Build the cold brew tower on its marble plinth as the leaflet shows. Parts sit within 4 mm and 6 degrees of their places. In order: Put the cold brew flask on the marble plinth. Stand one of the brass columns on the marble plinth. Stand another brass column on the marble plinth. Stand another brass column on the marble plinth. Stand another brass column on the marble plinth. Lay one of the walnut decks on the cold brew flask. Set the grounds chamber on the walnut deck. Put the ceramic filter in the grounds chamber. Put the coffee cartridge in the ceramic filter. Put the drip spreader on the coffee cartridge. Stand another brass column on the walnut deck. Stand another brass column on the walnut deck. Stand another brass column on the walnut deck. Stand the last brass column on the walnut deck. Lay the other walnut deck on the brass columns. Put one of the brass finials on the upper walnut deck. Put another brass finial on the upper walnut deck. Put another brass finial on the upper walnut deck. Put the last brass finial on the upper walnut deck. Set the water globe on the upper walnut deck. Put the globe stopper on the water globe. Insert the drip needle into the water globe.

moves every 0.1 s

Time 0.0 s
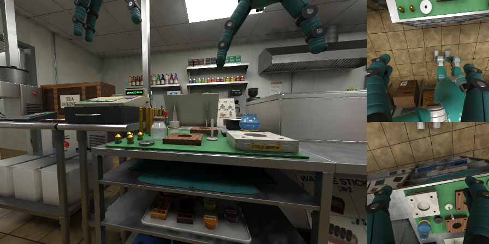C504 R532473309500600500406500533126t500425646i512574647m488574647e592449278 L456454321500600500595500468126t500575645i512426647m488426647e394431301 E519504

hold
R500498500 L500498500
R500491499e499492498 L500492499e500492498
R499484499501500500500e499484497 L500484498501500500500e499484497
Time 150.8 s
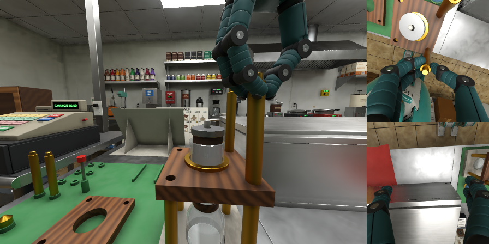C507 R582481290500600500400500508126t500425646i512574647m488574647e624449234 L518496289500600499598500518005t500511644i512488646m488489646e444438286 E505507

hold
L500502500t500481490i500517492m500516492
Lt500492496i500507497m500507497
Lt500501500i500499500m500499500
Lt500502500i500498500m500498500
Lt500503500i500497500m500497500
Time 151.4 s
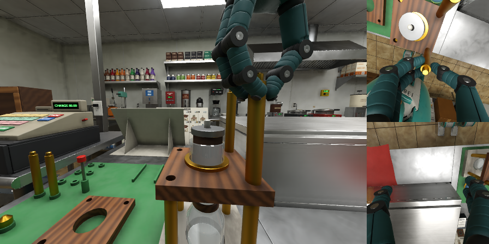C507 R582481290500600500400500508126t500425646i512574647m488574647e624449234 L518496289500600499598500518009t500513644i512486646m488487646e444438286 E505507

Lt500503500i500497500m500496500
Lt500509500i500491500m500491500
Lt500509501
Li500494501m500494501
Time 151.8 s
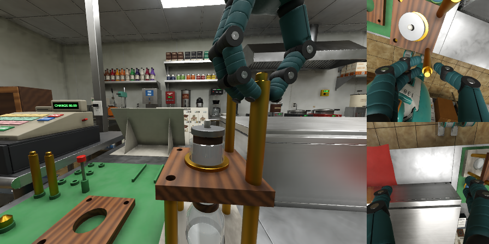C507 R582481290500600500400500508126t500425646i512574647m488574647e624449234 L518497289500600499598500518024t500521645i512479646m488480646e444438286 E505507

hold
L500499500
L500494500
L500487500t500503500i500498500m500498500
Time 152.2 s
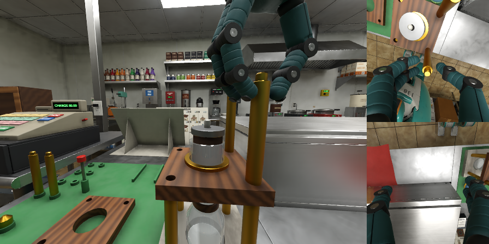C507 R582481290500600500400500508126t500425646i512574647m488574647e624449234 L518496288500600499598500518030t500524645i512477647m488477647e444438286 E505507

L500477500
L499468500t500502500
L492471502500498500500
L483481507500497500500
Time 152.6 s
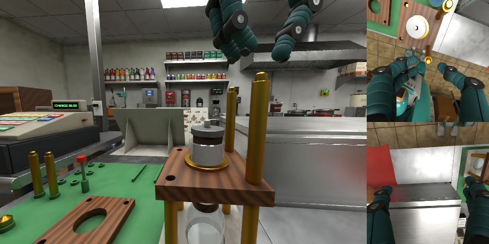C507 R582481290500600500400500508126t500425646i512574647m488574647e624449234 L517484289500600500598500519034t500526645i512475647m488475647e443433283 E505507

L470494513500494500500
L459503517500492500500
L454509519500491500500e457504500
L453512519500491500500e456505497
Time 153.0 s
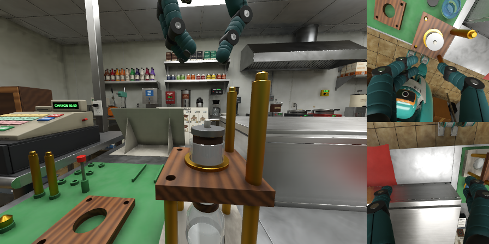C507 R582480290500600500400500508126t500425646i512574647m488574647e624449234 L501484296500600500596500529034t500526645i512475647m488475647e428433283 E505507

L452515519500491501500
L453515519500491501500
L454517519500491500500
L454516520500491500500
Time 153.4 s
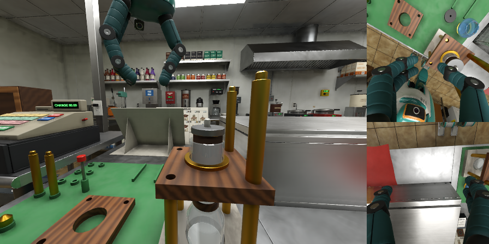C507 R582480290500600500400500508126t500425646i512574647m488574647e624449234 L480491304500600500591500542034t500526645i512475647m488475647e409438281 E505507

L453516520500491500500
L453517519500491500500
L454518519500491501500e470510486
L454518519500491501500e473509486
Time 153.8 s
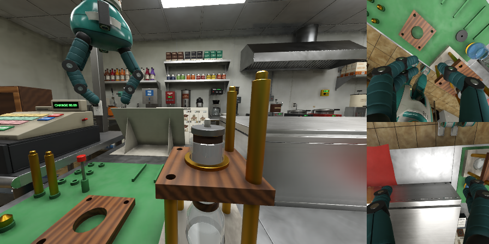C507 R582480290500600500400500508126t500425646i512574647m488574647e624449234 L459498312500600500584500555034t500526645i512475647m488475647e394444276 E505507

L454517519500491500500e475510486
L454519519500491500500
L454517519501491500500
L454520519500491501500
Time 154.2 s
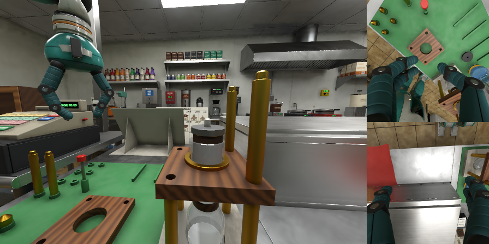C507 R582480290500600500400500508126t500425646i512574647m488574647e624449234 L439506320501600500576500566034t500526645i512475647m488475647e384449270 E505507

L454519519500491500500
L455519519501491500500
L455521519501491501500
L456522519500492501500e493508495
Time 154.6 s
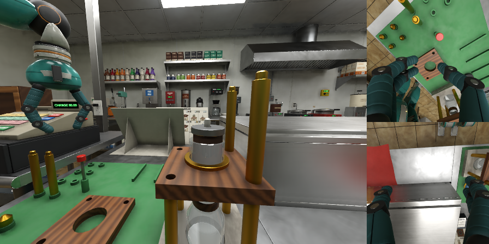C507 R582480290500600500400500508126t500425646i512574647m488574647e624449234 L419515329500600500566500575034t500526645i512475647m488475647e378454266 E505507

L459522517500492500500e495507497
L463522515501493500500
L474520511501495500500
L486515506
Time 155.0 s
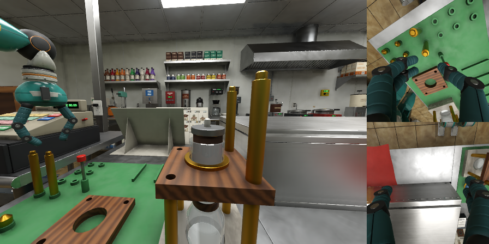C507 R582480290500600500400500508126t500425646i512574647m488574647e624449234 L403525335501600500558500582034t500526645i512475647m488475647e376458266 E505507

L495508502500499501500
L499503501
hold
L500500500
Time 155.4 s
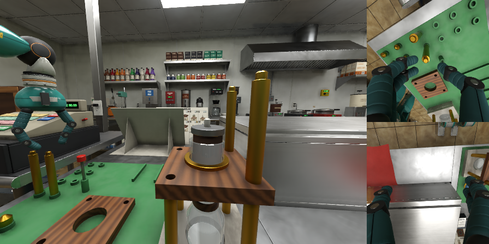C507 R582480290500600500400500508126t500425646i512574647m488574647e624449234 L401527336500600500557500582034t500526645i512475647m488475647e377459266 E505507

hold
L500503500
L500508500
L500516500
L500522500t500498500i500503500m500503500
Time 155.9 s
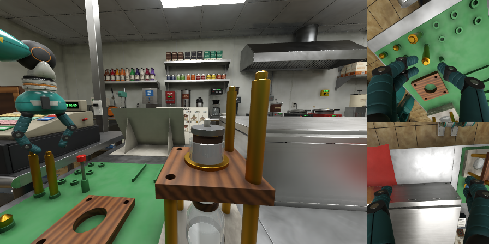C507 R582480290500600500400500508126t500425646i512574647m488574647e624449234 L401530336500600500557500582034t500526645i512475647m488475647e376460267 E505507

L500521500t500489500i500511500m500511500
L500514500t500488500i500513500m500512500
L500507499t500496500i500502500m500502500
Lt500491497i500508497m500508497
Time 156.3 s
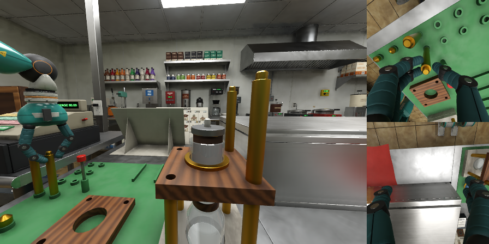C507 R582480290500600500400500508126t500425646i512574647m488574647e624449234 L401537336500600500557500582015t500516645i512485647m488485647e376463267 E505507

Lt500498500i500502500m500502500
Lt500491497i500509498m500508498
Lt500485493i500513495m500513495
Lt500476487i500520491m500520491
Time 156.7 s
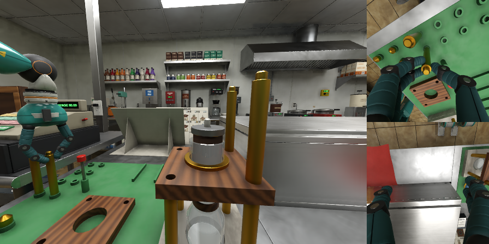C507 R582480290500600500400500508126t500425646i512574647m488574647e624449234 L401537335500600500557500582008t500513644i512488646m488488646e376463267 E505507

hold
hold
L500493501i500519491
L501484500
